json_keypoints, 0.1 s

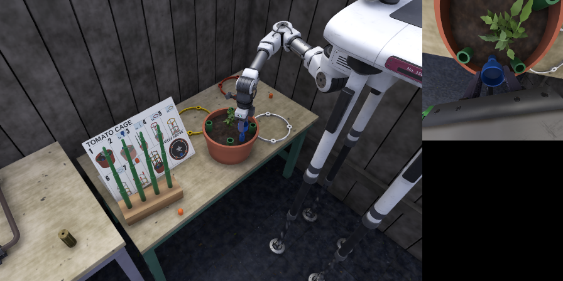R 469 220 232, -4 -2 -100, 42 -91 0, 46. Base. Camera -127 933 1153, 50 -44 -74, -66 -75 0
{"arm": {"points": [473.8, 222.3, 352.2, 455.5, 250.1, 232.3, 482.9, 190.4, 232.3]}, "base": [0.0, 0.0, 0.000]}

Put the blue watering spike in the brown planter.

{"arm": {"points": [473.8, 222.2, 341.1, 457.7, 245.4, 221.2, 480.9, 194.9, 221.2]}, "base": [0.2, -0.1, 0.000]}
